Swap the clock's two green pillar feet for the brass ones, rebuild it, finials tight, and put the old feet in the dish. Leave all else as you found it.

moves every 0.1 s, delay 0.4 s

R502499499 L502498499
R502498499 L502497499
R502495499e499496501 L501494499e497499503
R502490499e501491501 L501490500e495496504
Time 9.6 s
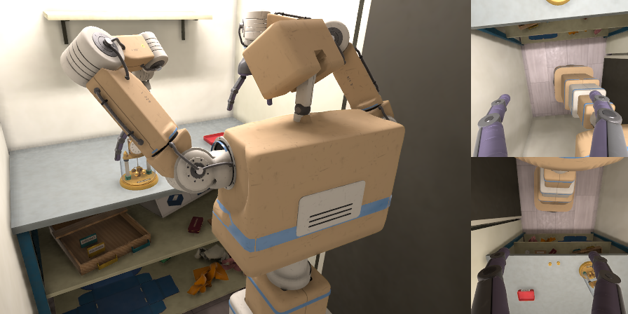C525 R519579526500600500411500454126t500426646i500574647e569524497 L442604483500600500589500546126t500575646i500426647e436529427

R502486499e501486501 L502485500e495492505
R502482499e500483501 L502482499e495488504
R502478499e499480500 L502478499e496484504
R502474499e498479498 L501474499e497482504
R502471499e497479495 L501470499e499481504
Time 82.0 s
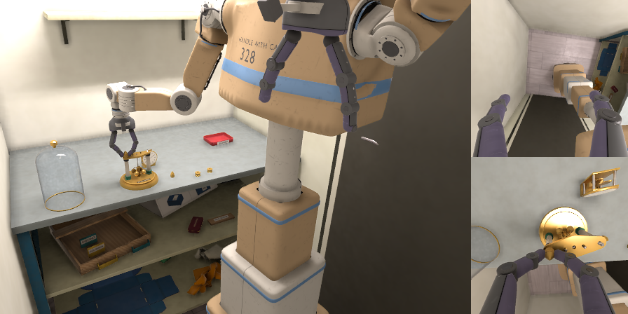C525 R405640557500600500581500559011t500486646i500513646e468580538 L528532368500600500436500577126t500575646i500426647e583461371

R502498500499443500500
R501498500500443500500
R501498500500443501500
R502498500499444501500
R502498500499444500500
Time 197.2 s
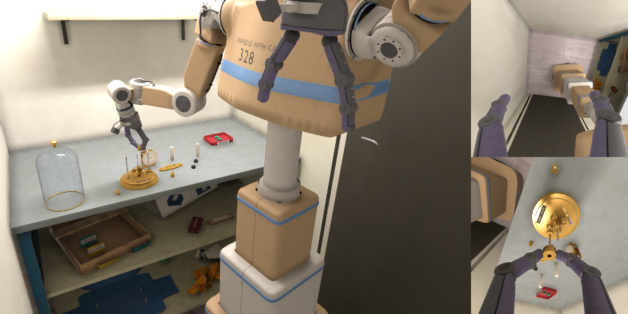C525 R412634560516595525415500553017t500483646i500516646e465580540 L528532368500600500436500576126t500575646i500426647e582462371

hold
hold
hold
hold
hold
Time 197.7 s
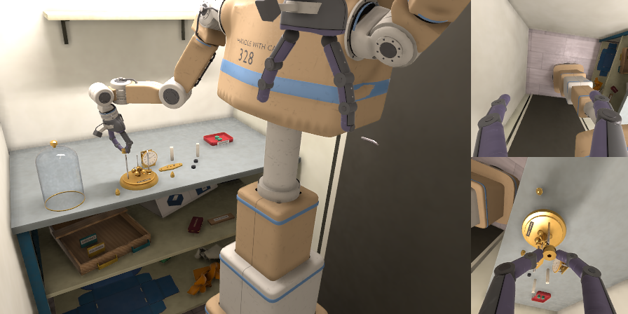C525 R404636557516596525415500553017t500483646i500516646e458576542 L528532368500600500436500576126t500575646i500426647e582461371

R502498500
hold
R502497499
hold
R501498500
hold
R502501501
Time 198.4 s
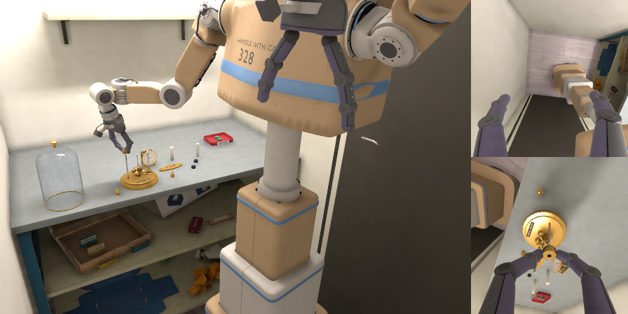C525 R404636557515596525415500553017t500483646i500516646e458576542 L528532368500600500436500576126t500575646i500426647e582461371

R502503500
R502505500
R502505500
R502504500
R501503500
hold
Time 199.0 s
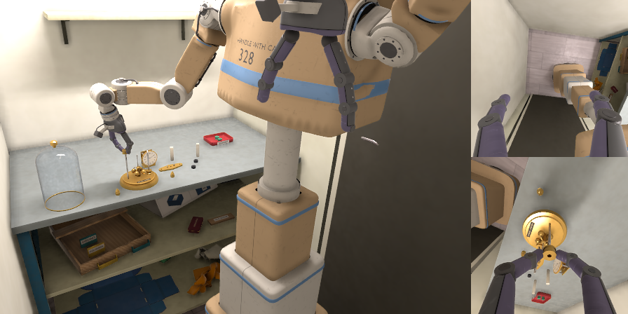C525 R404637557515596525415500553017t500483646i500516646e458576543 L527532368500600500436500576126t500575646i500426647e582461371

hold
hold
R502505500
R502514500
R501522500
